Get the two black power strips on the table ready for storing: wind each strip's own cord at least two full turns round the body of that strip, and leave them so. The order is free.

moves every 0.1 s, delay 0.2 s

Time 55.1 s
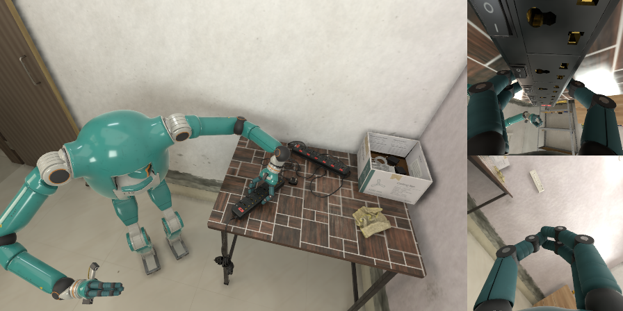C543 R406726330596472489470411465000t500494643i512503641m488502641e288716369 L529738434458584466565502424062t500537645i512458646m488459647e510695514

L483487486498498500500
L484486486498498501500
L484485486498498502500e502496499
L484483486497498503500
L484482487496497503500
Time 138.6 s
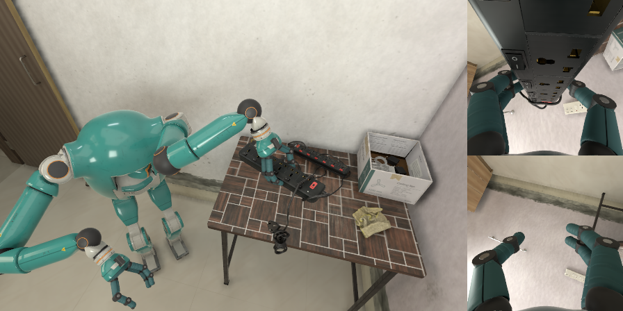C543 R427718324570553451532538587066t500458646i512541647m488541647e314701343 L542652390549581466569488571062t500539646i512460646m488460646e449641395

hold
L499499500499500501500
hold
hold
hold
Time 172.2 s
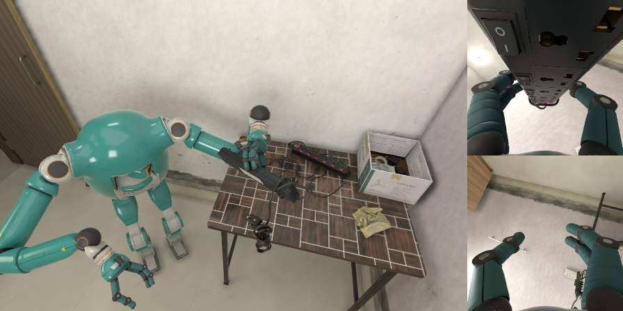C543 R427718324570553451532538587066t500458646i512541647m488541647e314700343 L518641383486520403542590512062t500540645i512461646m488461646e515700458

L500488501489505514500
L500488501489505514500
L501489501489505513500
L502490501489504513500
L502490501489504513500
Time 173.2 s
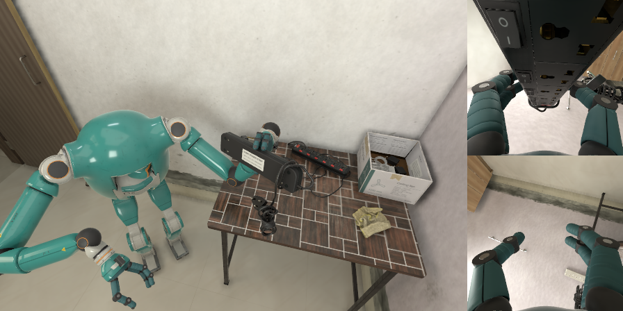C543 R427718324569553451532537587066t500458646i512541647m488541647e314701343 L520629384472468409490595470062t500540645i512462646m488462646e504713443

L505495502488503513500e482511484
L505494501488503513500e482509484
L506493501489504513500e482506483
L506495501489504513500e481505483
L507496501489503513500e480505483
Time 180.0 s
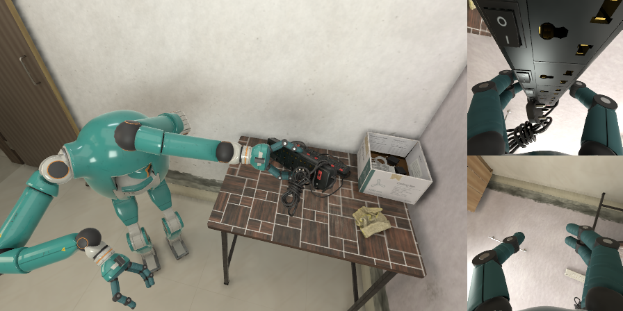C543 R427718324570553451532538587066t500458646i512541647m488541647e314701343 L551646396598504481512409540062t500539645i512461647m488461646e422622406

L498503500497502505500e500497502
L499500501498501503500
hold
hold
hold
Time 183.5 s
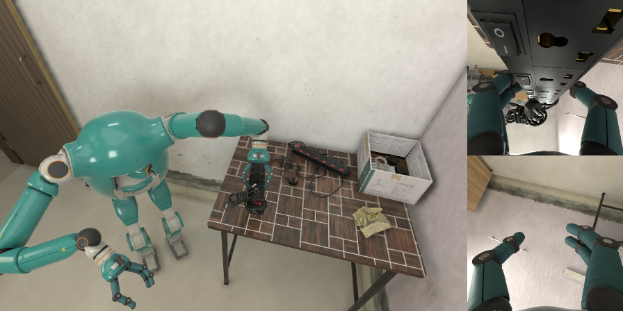C543 R427718324570553451532537587066t500458646i512541647m488541647e314701343 L524705426493574433599499488062t500540645i512461647m488461646e483622418

L491505512e506500505
Le502498503
L499499500
hold
L501501500
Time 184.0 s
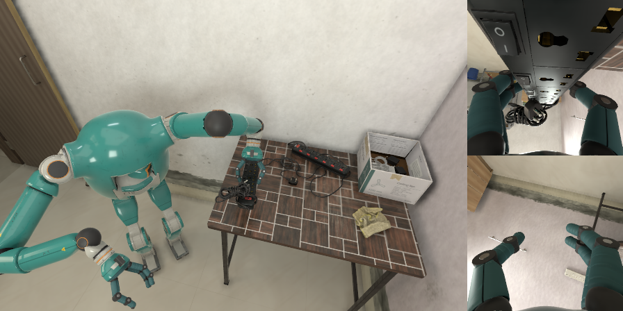C543 R427718324570553451532538587066t500458646i512541647m488541647e314701343 L519709433489575434599500483062t500540645i512461647m488461646e489624421

L508513499500500500500
L514526498
L517532498500500500500
L517532498
L516531498501500500500
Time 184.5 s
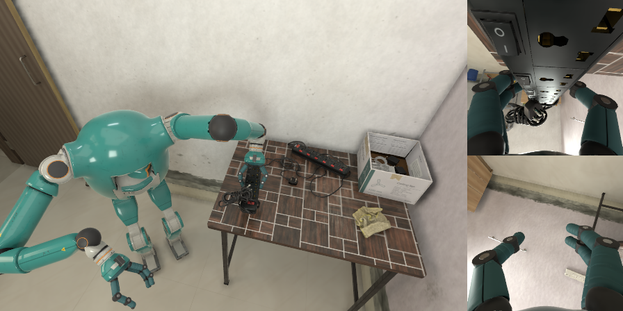C543 R427718324569553451532537587066t500458646i512541647m488541647e314701343 L523717433489575435599500483062t500540645i512461647m488461646e493629421

L514529499
L509522499
L504515500i500526493
L501512500
L500510500
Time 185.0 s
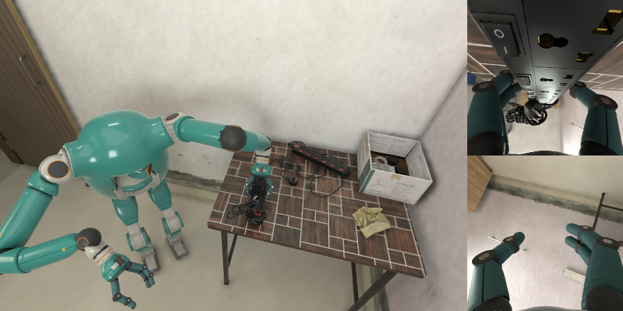C543 R428718324569553451532537587066t500458646i512541647m488541647e314701343 L530733431489576436599500483062t500540645i512461647m488461646e501641423

L499505501
L499501501
hold
hold
R515496514503496502500t500498500i500502500m500502500
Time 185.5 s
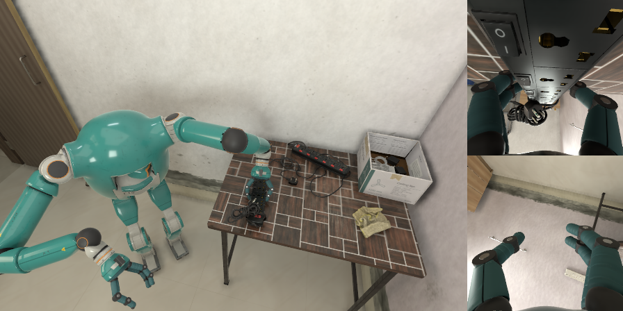C543 R427718324570553451532538587066t500458646i512541647m488541647e314701343 L530737432489576435599500483062t500540645i512461646m488461646e502644423

R530491529506492504500t500497500i500503500m500504500 L500501500
R536489534506491505500t500497500i500503500
R537490534506490505500
R536491534507490505500m500501500
R535490533507491505500 L500501500
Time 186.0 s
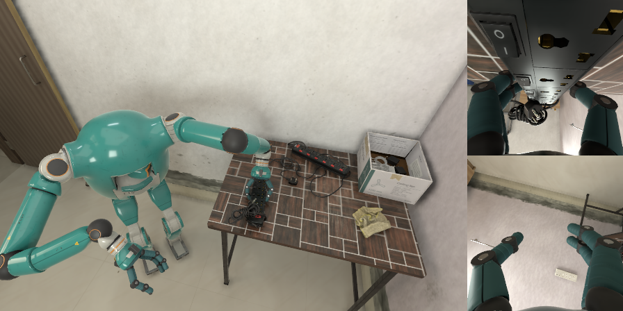C543 R440714336571560463520532592071t500455646i512543647m488544647e326700340 L530737432489576436599500483062t500540645i512461646m488461646e502644423

R536489534506491505500
R535490533506491505500
R535490533507490505500
R535490533507490504500
R534492533506491504500
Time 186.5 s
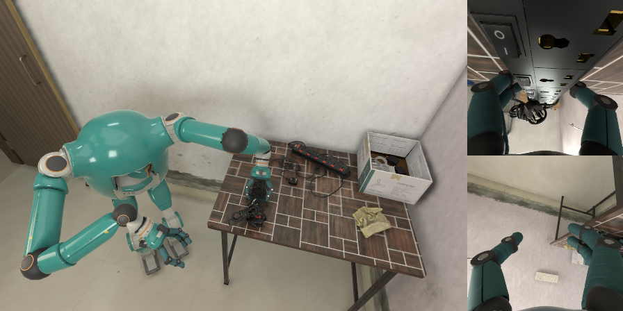C543 R460709355569570484501521598072t500455646i512544647m488544647e352695338 L530737432489576436599500483062t500540645i512461646m488461646e502645423

R533494532505492504500
R530497530504493503500
R527500529504494503500
R525502528504495502500
R523504527503496501500
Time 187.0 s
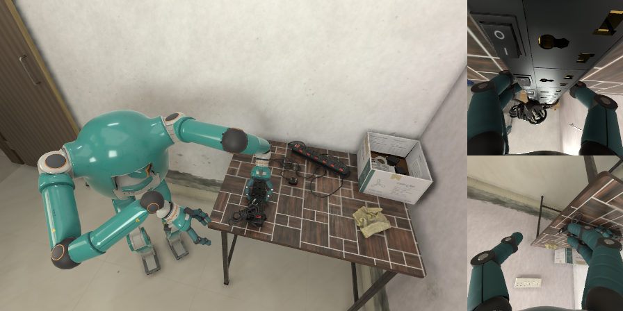C543 R478706372565576502484511598072t500455646i512544647m488544647e375690343 L530737432489576436599500483062t500540645i512461646m488461646e502645423

R522505527502497502500
R522505527502497502500
R522505527503496501500
R522506526503496501500
R522506527503496502500
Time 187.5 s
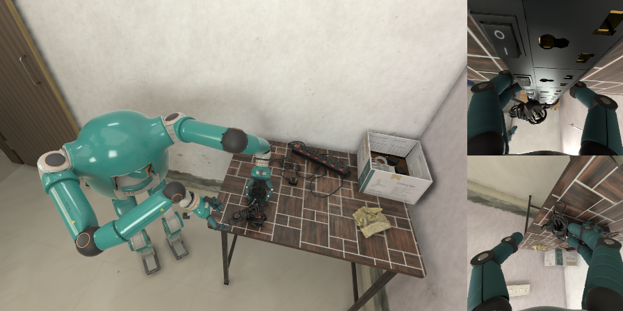C543 R491709388561578511477504597072t500455646i512544647m488544647e390688352 L530737432489576436599500483062t500540645i512461646m488461646e502645423

R521505526502496502500
R513503515501498501500
R504501505
hold
hold
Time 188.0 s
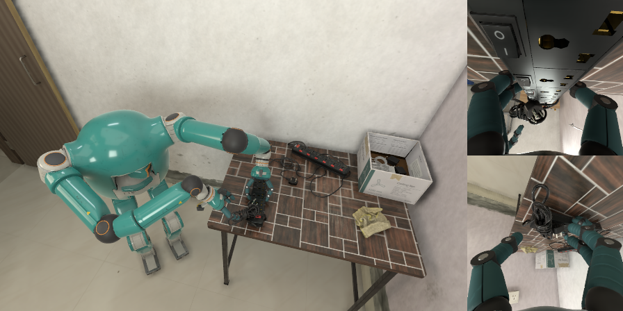C543 R501711399558579518471500596072t500455646i512544647m488544647e400686362 L530737432489576436599500483062t500540645i512461646m488461646e502645423

R507509502
R513518504
R515521505
R514519504
R512516504
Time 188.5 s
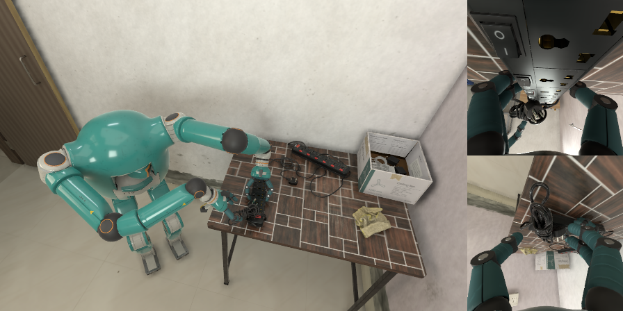C543 R505716400558579518471500596072t500455646i512544647m488544647e402688365 L530737432489576436599500483062t500540645i512461646m488461646e502645423

R509512503
R506507502
R503504501
R502502500
hold
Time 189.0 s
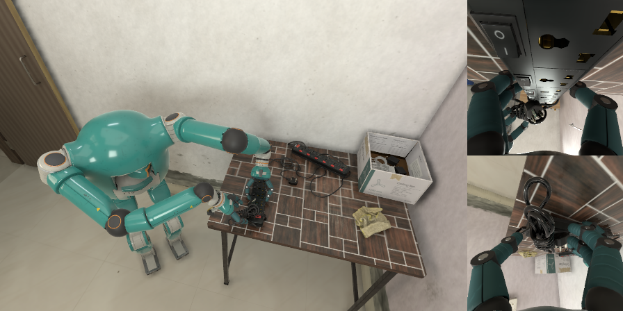C543 R510723402558579518471500596072t500455646i512544647m488544647e405690370 L530737432489576436599500483062t500540645i512461646m488461646e502645423

R500500500
hold
Rt500504500i500496500m500496500
Rt500505500i500495500m500495500
Rt500505500
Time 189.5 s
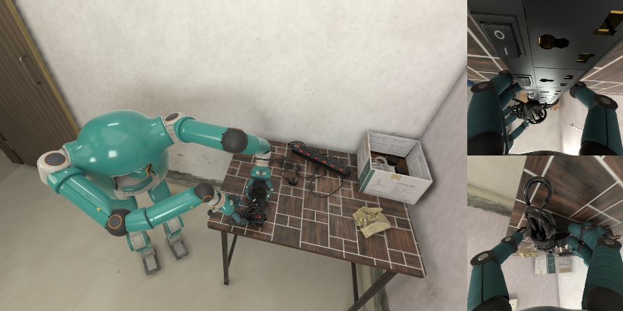C543 R510723402559579518471500596072t500455646i512544647m488544647e405690370 L530737432489576436599500483062t500540645i512461646m488461646e502645423

Rt500505500i500495500m500495500
Rt500505500i500495500m500495500
Rt500505500i500495500m500495500
Rt500505500i500495500m500495500
Rt500505500i500495500m500495500
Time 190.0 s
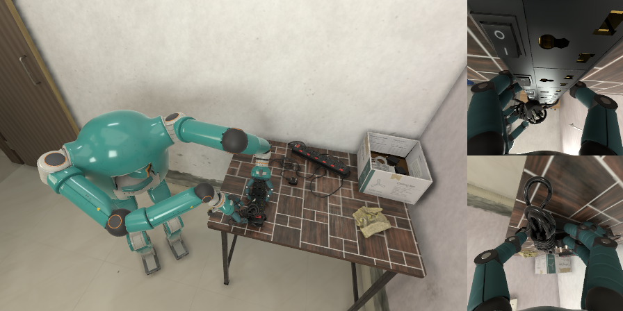C543 R510723402559579518471500596057t500462646i512537647m488537647e405690370 L530737432489576436599500483062t500540645i512461646m488461646e502645423

Rt500505500i500495500m500495500
Rt500505500i500495500m500495500
Rt500505500i500495500m500495500
Rt500505500i500495500m500495500
Rt500505500i500495500m500494500
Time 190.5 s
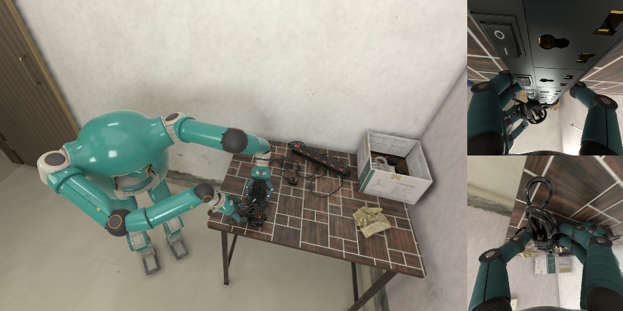C543 R510723402559579518471500596044t500469646i512530647m488530647e405690370 L530737432489576436599500483062t500540645i512461646m488461646e502645423

Rt500505500i500495500m500494500
Rt500506500i500494500m500495500
Rt500506500m500494500
Rt500502499i500493499m500494499
Ri500497499m500494500
Rm500493500
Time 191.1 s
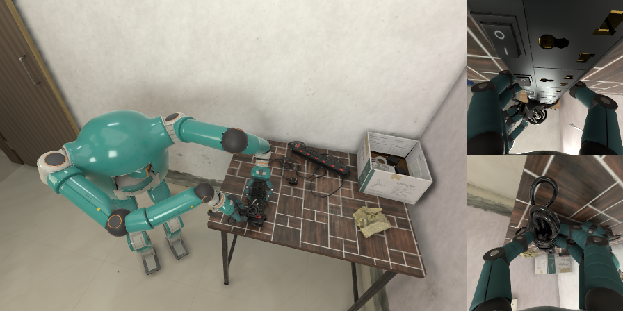C543 R510723402559579518471500596034t500474647i512527648m488523647e405690370 L530737432489576436599500483062t500540645i512461646m488461646e502645423

Rt500502499
Rm500492499
Rt500505499i500495499m500495498
Rt500511497i500491498m500491497
Rt500517495i500487496m500487495
Rt500519494i500487496m500486495
hold
